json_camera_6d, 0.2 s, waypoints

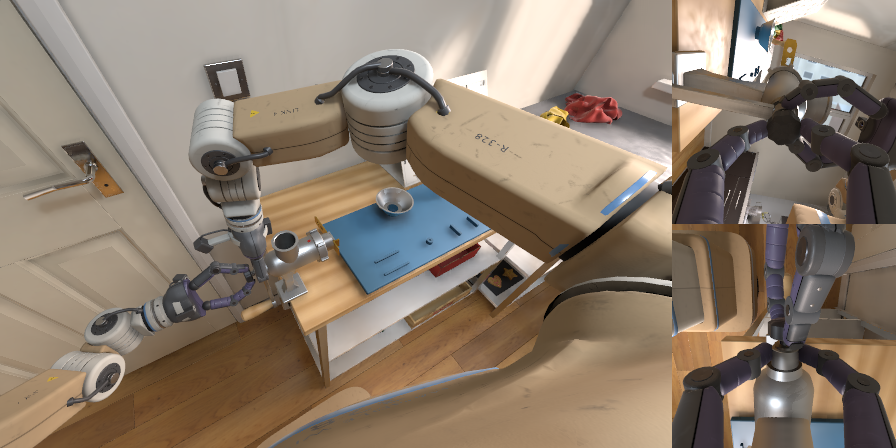R -163 95 561, -7 69 72, -47 -66 58, 17, tips 0 -16 145, 0 18 146. L -188 109 558, 88 -36 31, -14 -82 -55, 23, tips 0 20 146, 0 -19 146. Base. Head -29 49. Camera 622, 0 -66 -75
{"right": {"position": [-0.163, 0.095, 0.561], "rotation": [-0.880, 0.302, -0.366, -0.470, -0.662, 0.583], "gripper": 0.017, "thumb": [0.000, -0.016, 0.145], "index": [0.000, 0.018, 0.146]}, "left": {"position": [-0.188, 0.109, 0.558], "rotation": [-0.458, -0.443, 0.771, -0.140, -0.820, -0.555], "gripper": 0.023, "thumb": [0.000, 0.020, 0.146], "index": [0.000, -0.019, 0.146]}, "base": [0.000, 0.000, 0.000], "head": [-0.507, 0.849]}

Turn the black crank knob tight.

{"right": {"position": [-0.162, 0.095, 0.561], "rotation": [-0.880, 0.302, -0.367, -0.470, -0.661, 0.584], "gripper": 0.003, "thumb": [0.000, 0.007, 0.134], "index": [0.000, -0.017, 0.127]}, "left": {"position": [-0.188, 0.109, 0.558], "rotation": [-0.469, -0.774, 0.426, 0.083, -0.518, -0.851], "gripper": 0.008, "thumb": [0.000, -0.006, 0.134], "index": [0.000, 0.017, 0.127]}, "base": [0.000, 0.000, 0.000], "head": [-0.506, 0.849]}
